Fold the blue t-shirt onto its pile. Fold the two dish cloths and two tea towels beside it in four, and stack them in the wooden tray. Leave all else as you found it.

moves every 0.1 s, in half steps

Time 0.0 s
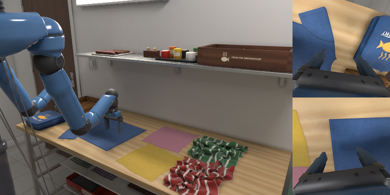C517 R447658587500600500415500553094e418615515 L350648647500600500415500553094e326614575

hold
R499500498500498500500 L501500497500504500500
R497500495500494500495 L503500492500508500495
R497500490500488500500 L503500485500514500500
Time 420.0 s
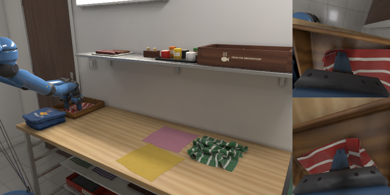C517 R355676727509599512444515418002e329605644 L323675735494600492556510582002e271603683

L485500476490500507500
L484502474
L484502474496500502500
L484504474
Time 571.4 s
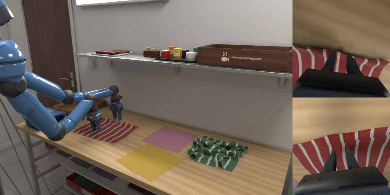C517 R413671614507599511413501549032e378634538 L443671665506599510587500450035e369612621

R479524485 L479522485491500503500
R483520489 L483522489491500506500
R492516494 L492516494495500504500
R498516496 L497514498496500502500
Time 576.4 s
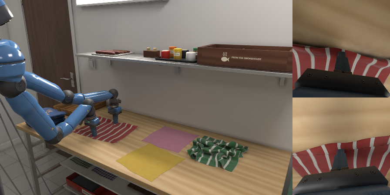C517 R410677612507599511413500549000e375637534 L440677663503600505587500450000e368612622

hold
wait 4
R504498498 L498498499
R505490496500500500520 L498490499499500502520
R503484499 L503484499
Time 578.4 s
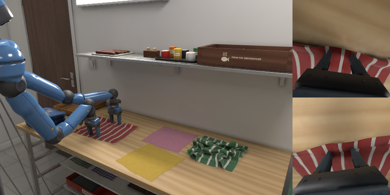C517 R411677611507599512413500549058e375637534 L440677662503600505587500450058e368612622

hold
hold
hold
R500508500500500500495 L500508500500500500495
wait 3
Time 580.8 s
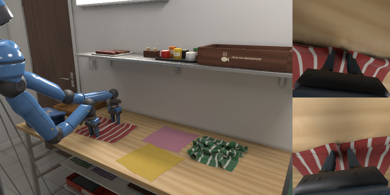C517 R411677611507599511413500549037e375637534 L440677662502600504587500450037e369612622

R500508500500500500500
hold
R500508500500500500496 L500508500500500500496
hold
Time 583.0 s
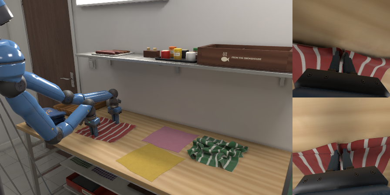C517 R411677612507599512413500549014e375637534 L440677662503600505587500450016e368613622

R503508499499500502494 L500508500499500502492
hold
hold
hold
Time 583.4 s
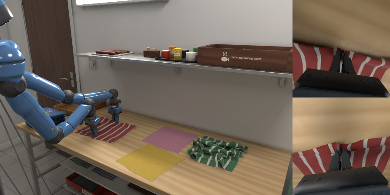C517 R411677612506599512413500549010e376637534 L440677662503600504587500450013e368612622

R501510498498500499495 L499508502500500500494
R501510498498500499495
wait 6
R499508497 L500506500
R499498497e498490496 L500496500e500490500
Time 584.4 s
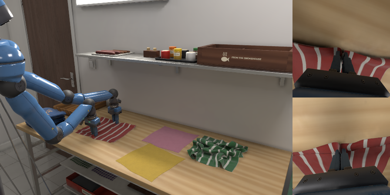C517 R411677612507599511413500549007e376637534 L440677662503600504587500450012e368612622

R498486499e498476496 L499482502e500474500
R498470499500500500500e498464496 L499468502e500462500
R498454499e500460500 L498454499500500500495e500460500
R498446499e502458501 L498446499500500500495e498460499
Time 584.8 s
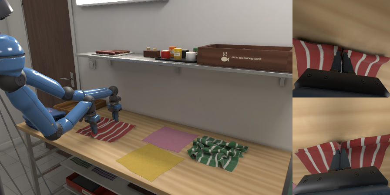C517 R411671612506599511413500549006e375630534 L440671663503600504587500450010e368605622

R500452500e502458501 L498452499500500500495e500460500
R500458500e500458500 L500458500e500460500
R500464500e500460500 L500464500e500460500
R500462500e500460500 L500462500e500460500
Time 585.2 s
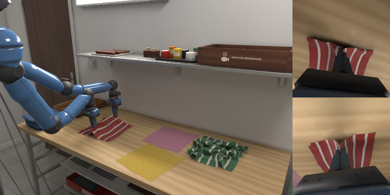C517 R411661612506599511413500549006e375621534 L440661662503600504587500450004e368596622

R499460497e500460500 L500460500e500460500
R499458497e500460500 L500458500e500460500
R500460500e500460500 L500458500500500500490e500460500
R500462500e500460500 L500462500e500460500
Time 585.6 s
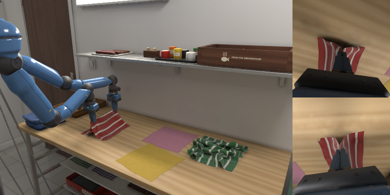C517 R411652611506599511413500549006e376612534 L440651662503600504587500450004e368587622

R500462500e500460500 L500462500e500460500
R500460500e500460500 L500460500e498462499
R498462499e500462500 L500460500e500462500
R498464499e498462499 L498464499e500462500
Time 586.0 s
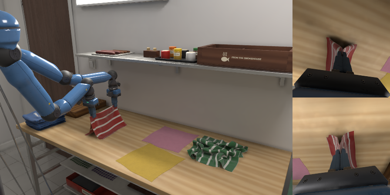C517 R411643612506599511413500549006e376603534 L440643663502600504586500450004e368579622

R498470499e499462497 L500470500e500460500
R500480500e499470497 L500482500e500468500
L500492500
hold
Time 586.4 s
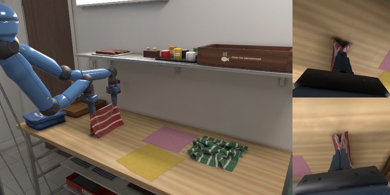C517 R411638612506599511413500549006e375597534 L440639662502600504586500450004e368572622

hold
hold
R498498499
hold
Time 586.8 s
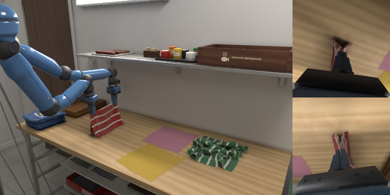C517 R411639612506599511413500549006e375597534 L440639663502600504586500450004e368572622

hold
hold
hold
R500498500499500497500 L500498500501500498500
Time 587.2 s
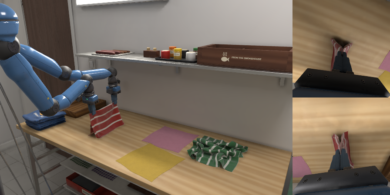C517 R411639612507599511413500549006e375597534 L440639663503600504586500450004e368572622

R500496500498500496500 L500494500502498497500
R501494498496498495500 L498492499502498494500
R502492497496498495500 L500492500501498491500
R504490498496498492500 L500492500500496490500
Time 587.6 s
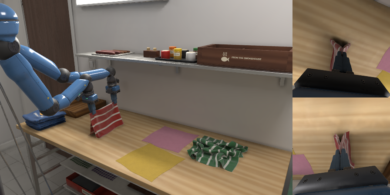C517 R411638611510599509413504548006e375597534 L440637662507600505587497451004e366576621

R507488497495496489500 L500490500501496488500
R508490496495494489500 L499490502502494487500
R509490494494494491500 L502488501502494487500
R512490493494494491500 L502490501499494487500
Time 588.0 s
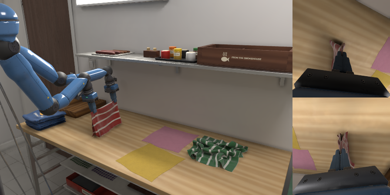C517 R414635610518598505411514544006e374597535 L440635663517598507588488455004e361581619

R513490495495494489500 L500492500499492487500
R516492494495494489500 L502492501500492486500
R519492494493492488500 L504490501500492486500
R525492495495490487500 L508490503500490486500
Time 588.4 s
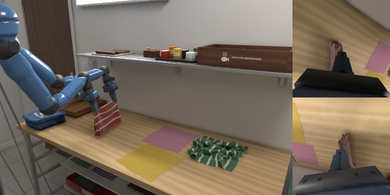C517 R417634609525597503410522539006e374597536 L440633663525596508589480460004e357585618

R530492499495490487500 L511492505500488486500
R536492500495488487500 L516492509499486484500
R542490502495486487500 L519492511499486484500
R549490502495486487500 L523494513500484486500
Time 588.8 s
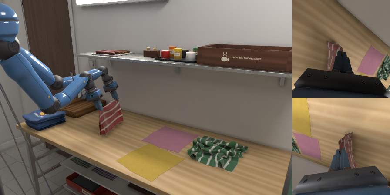C517 R426632609535594502410533528005e375596537 L444632665536593511590468470004e355587618

R555492504495486487500 L525494513500482486500
R562494506496484485500 L529492515501482484500
R566492509496482485500 L530492516501480484500
R570492511496482485500 L533492515500480483500
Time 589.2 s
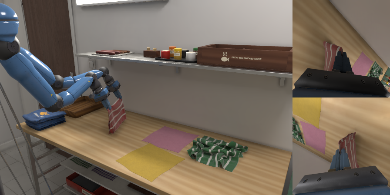C517 R439631611543590503411542517005e379594539 L450630668544589516589459482004e356586618

R574492512499482484500 L538492516502478482500
R580492514499480484500 L539494517502478482500
R585494514497478483500 L541494518502476482500
R588494517498476482500 L544494518502476482500
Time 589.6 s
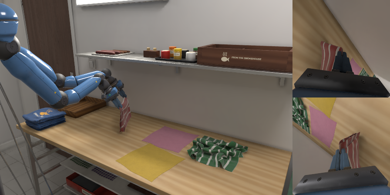C517 R459629614554584509416554500005e385590541 L460629672552581527584446498004e359584618

R589494519500478483500 L544492518504476483500
R581492519501480484500 L539494514503478485500
R568494515502482487500 L534494511502480487500
R550496512501486491490 L524496507502484489500
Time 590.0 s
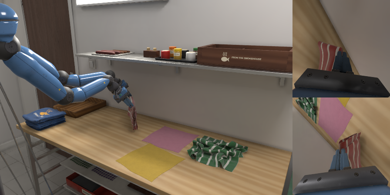C517 R476628618560578517423563488005e393586543 L469628676556575537577437510004e364579618

R535496509500490493500 L517496504503490492500
R517498504501496496500 L508498503
R504498501
hold
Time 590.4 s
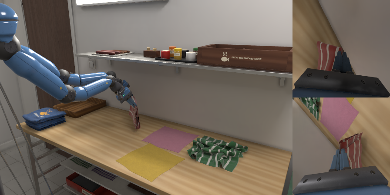C517 R480628619562576519425564486004e395584544 L470628676556573539576436512004e366577618

hold
hold
hold
hold
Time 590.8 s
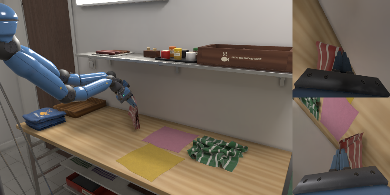C517 R479628619562576519425564486004e395584544 L470628676556573539576436512004e366577618

hold
R498498499
hold
hold
